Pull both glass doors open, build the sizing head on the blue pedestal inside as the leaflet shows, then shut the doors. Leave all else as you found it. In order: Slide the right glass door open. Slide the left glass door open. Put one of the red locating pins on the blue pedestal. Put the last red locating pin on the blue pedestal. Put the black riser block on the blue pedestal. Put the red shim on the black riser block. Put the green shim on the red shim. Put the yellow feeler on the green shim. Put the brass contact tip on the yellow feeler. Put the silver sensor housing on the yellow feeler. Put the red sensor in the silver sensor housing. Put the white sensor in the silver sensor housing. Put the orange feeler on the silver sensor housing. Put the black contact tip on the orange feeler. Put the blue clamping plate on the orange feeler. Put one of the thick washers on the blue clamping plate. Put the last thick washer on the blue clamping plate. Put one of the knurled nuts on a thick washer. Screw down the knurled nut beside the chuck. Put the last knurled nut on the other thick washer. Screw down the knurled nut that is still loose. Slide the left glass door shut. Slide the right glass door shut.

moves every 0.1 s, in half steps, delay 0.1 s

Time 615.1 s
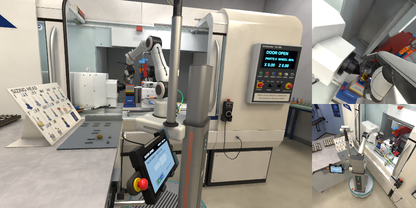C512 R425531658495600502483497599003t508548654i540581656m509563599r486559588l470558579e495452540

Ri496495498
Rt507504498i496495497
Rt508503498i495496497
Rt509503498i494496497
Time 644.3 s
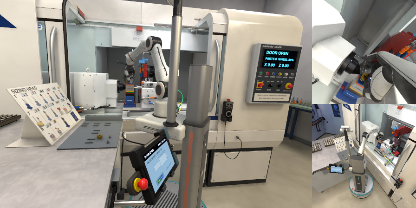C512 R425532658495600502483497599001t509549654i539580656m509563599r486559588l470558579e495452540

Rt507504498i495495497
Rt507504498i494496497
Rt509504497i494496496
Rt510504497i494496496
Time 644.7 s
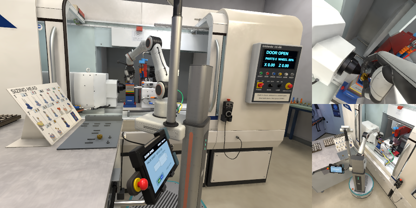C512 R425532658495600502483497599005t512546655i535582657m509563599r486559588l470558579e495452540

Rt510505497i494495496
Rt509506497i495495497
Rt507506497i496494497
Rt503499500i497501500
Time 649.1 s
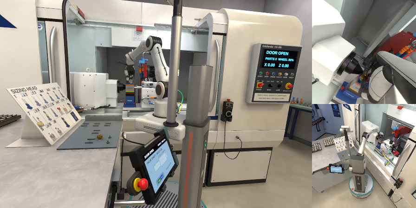C512 R425532658495600502483497599010t522543655i526585657m509563599r486559588l470558579e495452540

Rt501496500i500505500
Rt497497500i503503500
Rt491500500i509500500
Rt486504500i513496500
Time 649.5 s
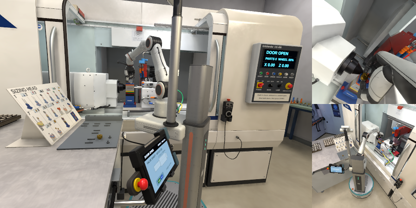C512 R425532658495600502483497599017t521539655i528590657m509563599r486559588l470558579e495452540

Rt487507499i512493499
Rt493507499i506493499
Rt500508499i499493499
Rt505509499i495492498
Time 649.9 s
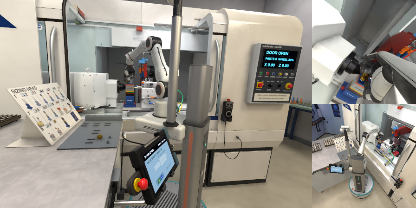C512 R425532658495600502483497599006t507546654i541583656m509563599r486559588l470558579e495452540

Rt506508499i495492498
Rt507505499i496494498
Rt507504498i495495497
Rt508503498i494496497
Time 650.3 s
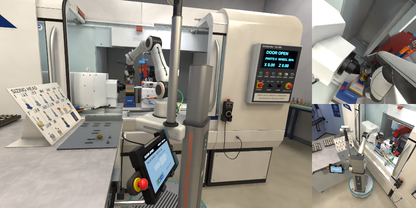C512 R425532658495600502483497599002t510549655i538580657m509563599r486559588l470558579e495452540

Rt509503498i494496497
Rt510504498i495496497
Rt510505497i495495497
Rt509506497i495495497
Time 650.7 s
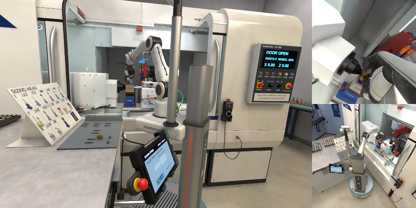C512 R425532658495600502483497599007t516545655i532584657m509563599r486559588l470558579e495452540

Rt508506497i495494497
Ri497494497
Rt502497499i498503499
Rt501495500i500505500
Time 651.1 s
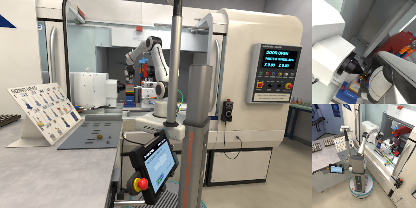C512 R425532658495600502483497599010t522543655i525585657m509563599r486559588l470558579e495452540

Rt499496500i502505500
R501498497t494498500i507501500
Rt488503500i512497500
Rt486506500i513494500
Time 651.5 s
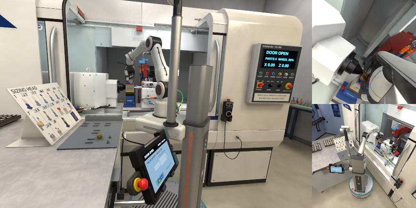C512 R425532658495600502483497599016t519539655i530590657m509563599r486559588l470558579e495452540

Rt490507500i508494500
Rt498507499i502494499
Rt504508499i497492498
Rt506509498i495491497
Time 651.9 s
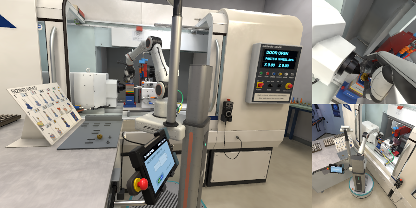C512 R425532658495600502483497599004t508547654i540582656m509563599r486559588l470558579e495452540

Rt506506499i495494498
Rt506505499
Rt507504498i495496497
Rt509503498i495496497
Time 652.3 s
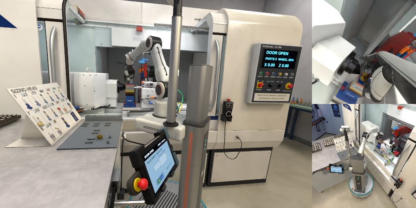C512 R425532658495600502483497599002t510548655i538581657m509563599r486559588l470558579e495452540

Rt510503498i494496497
Rt510504497i493496497
Rt510505497i494495497
Rt509506497i495494497
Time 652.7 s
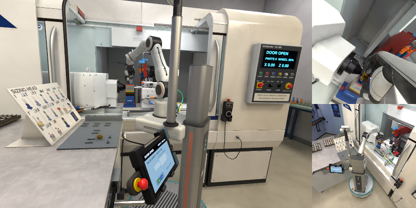C512 R425532658495600502483497599008t517544655i530584657m509563599r486559588l470558579e495452540

Rt507507497i497494497
Rt503499500i498501500
Rt501496500i499505500
Rt500496500i500505500
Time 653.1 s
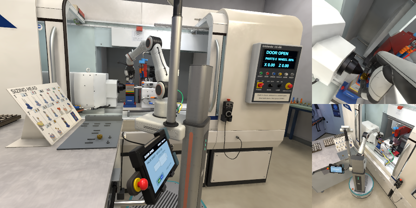C512 R425532658495600502483497599011t522542655i525586657m509563599r486559588l470558579e495452540

Rt496497499i504503499
Rt490501500i510499500
Rt486505500i513495500
Rt488506500i511494500
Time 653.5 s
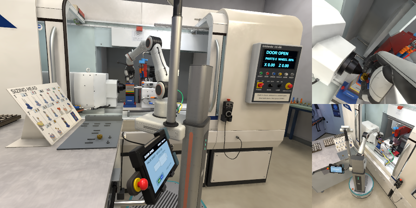C512 R425532658495600502483497599015t515540655i533589657m509563599r486559588l470558579e495452540

Rt495507499i505493499
Rt502508499i499492499
Rt506509499i495491498
Rt507506499i495493498
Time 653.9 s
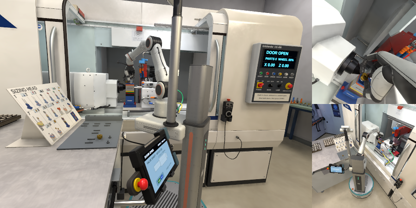C512 R425532658495600502483497599002t508549654i540580656m509563599r486559588l470558579e495452540

hold
Rt507504498i496496497
Rt508503498i495496497
Rt509503498i493497497
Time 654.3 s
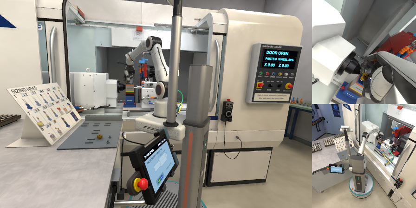C512 R425532658495600502483497599002t511548654i537581657m509563599r486559588l470558579e495452540

Rt510503498i493496497
Rt511504498i494496497
Rt510505497i495495497
Rt509506497i496494497
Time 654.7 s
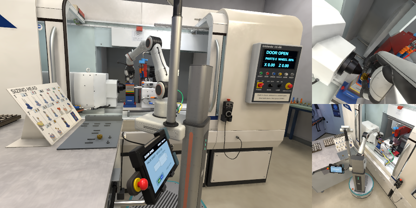C512 R425532658495600502483497599008t518544655i529584657m509563599r486559588l470558579e495452540

Rt504499500i497501500
Rt503497500i499503500
Rt502495500i500505500
Rt498496499i502503499
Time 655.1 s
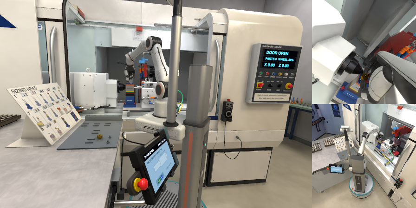C512 R425532658495600502483497599013t523541655i525588657m509563599r486559588l470558579e495452540

Rt492499500i508501500
Rt487504500i512497500
Rt486507500i513494500
Rt492507500i508493500
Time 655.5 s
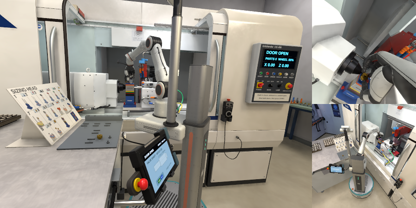C512 R425532658495600502483497599013t512541654i536588657m509563599r486559588l470558579e495452540

Rt499507500i501493499
Rt505508499i496492498
Rt506509498i494492497
Rt506505499
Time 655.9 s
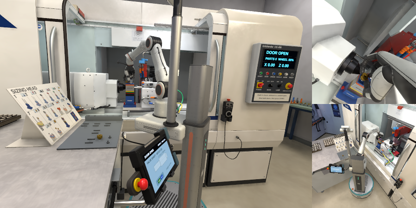C512 R425532658495600502483497599002t509549654i539580656m509563599r486559588l470558579e495452540

Rt506504498i495495497
Rt507504498
Rt507504498i495496497
Rt509504498
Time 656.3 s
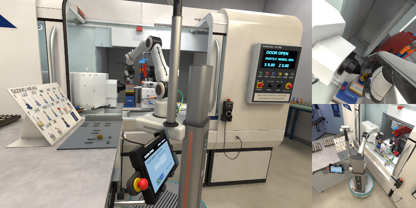C512 R425532658495600502483497599002t510548654i537581657m509563599r486559588l470558579e495452540

Rt510504498i495496497
Ri495495497
Rt509504498i496495497
Ri497495497
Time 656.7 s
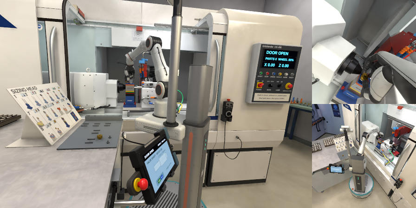C512 R425532658495600502483497598007t515545655i531584657m509563599r486559588l470558579e495452540

Rt505504498i499496497
Rt502499499i500501499
Rt500495500i501505500
Rt501495500
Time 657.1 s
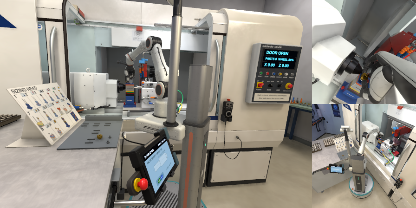C512 R425532658495600502483497599010t517543654i530586657m509563599r486559588l470558579e495452540

Rt502496500i499503500
Rt504498500i497501500
Rt505499500i496501500
Rt499500500i501500500
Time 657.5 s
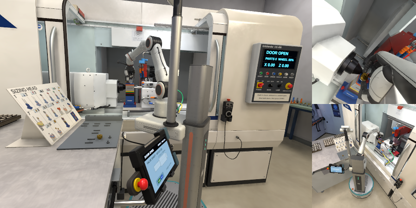C512 R425532658495600502483497599017t520539654i528590657m509563599r486559588l470558579e495452540

Rt501501500i499502500m500499503r500499502l500500501
Rt503502501i497503500m500499506r500498505l500499502
Rl500499502
Rt502506500i498495500m500500503r500499504l501498504
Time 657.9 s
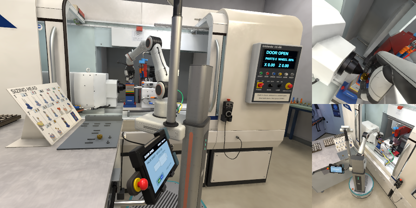C512 R425532658495600502483497599016t523540655i526592657m509562604r486557592l469557581e495452540

Ri500495500
Rt500500499i500494500r500500501
R502498499t500499500i501494500
Rt500501499i500498499
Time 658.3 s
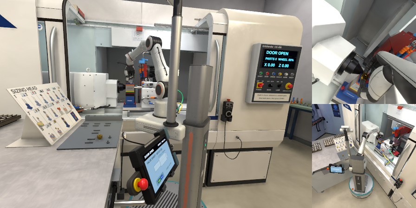C512 R425532658495600502483497599012t524542655i525588657m509562605r486557594l470555584e495452540

Rt501508497i501494496m500500497r500501497l500501498
Rt501514495i502489494m500500495r500500496l501500496
Rt502515494i503487493r500500496l501501496
Rt502515495i503486494m500500495r500500496l501501496
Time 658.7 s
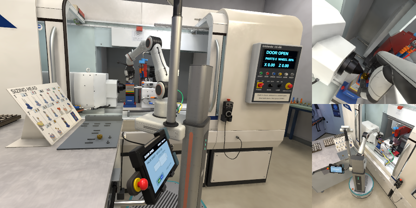C512 R425532658495600502483498599009t524543654i525586656m509562601r486557591l470556581e495452540

Rm500500496r500500496l501501497
R501496497500504500500m500500496r500500496l500501497
R501498497500518500500t501515494m500500496r500501496l500501497
R501498497500528500500m500500496r500501496l500501497
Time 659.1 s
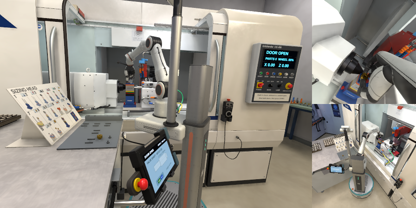C512 R425532658495600502486498599009t525544654i526586657m509562596r486557586l470557577e495452540

R501498497500532500500m500500496r500501496l500501497
R502498499500534500500m500501496r499501496l500501497
R503496496500532500500
R503496496499532498500t505514494m500502498r499502498l500501499
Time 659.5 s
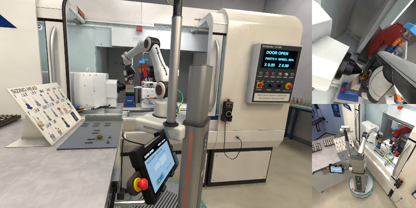C512 R425532658495600503510497599008t521544654i526585657m509563590r486558581l469559573e492453540

R504498498499534498500
R503498496499534498500
R503498496499532498500t506515494r500502499
R501498497499532498500
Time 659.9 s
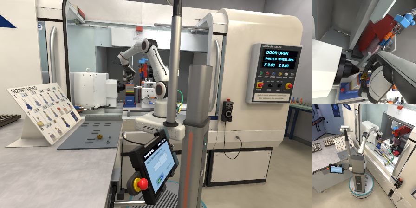C512 R425532658496600504531498595009t521544654i527585657m509564589r486560580l469560572e487456542

R501498497499532498500
R501498497499528498500
hold
R502498499500504500500
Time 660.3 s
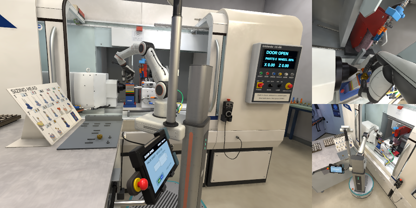C512 R425532658498600505553497585009t521545654i527585657m509564589r486561579l469560572e482460546

hold
Rt507515494
Rt504509497i500492496
Rt501502500i500498500
Rt500499500i500501500
R503498496t500499500
Rt500498499i500502499
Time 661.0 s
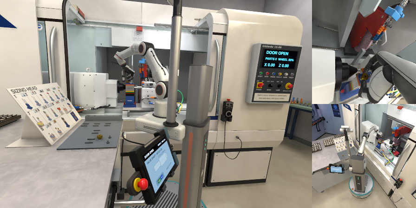C512 R425532658498600505553497585011t521543655i526586657m509564589r486561579l469560572e482461546

Ri500502500
Rt501493500i499509499m500499505r500498503l501498503
Rt502493501i498510500m500498510r500499505l500498504
Rt502496501i498507500m500497511r500496507l501497508
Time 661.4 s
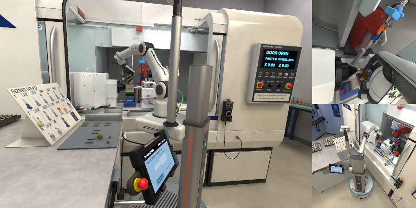C512 R425532658498600504553497585019t521538654i526593656m509563592r486560581l469558574e482461546

Rm500500508r500498508l500499505
R504496494t501501500m500500506r500500505l500500504
R510494484r500501505l501500502
R520488468m500500503r500500503l501500502
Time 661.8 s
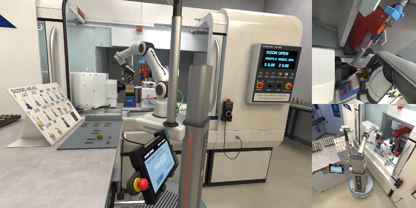C512 R425532657498600504553497585022t523536655i524597656m509562604r486558590l469557581e482460546

R531480445r500500503l501500502
R539474429r500499502l500500502
R540472429l500499502
R537478435
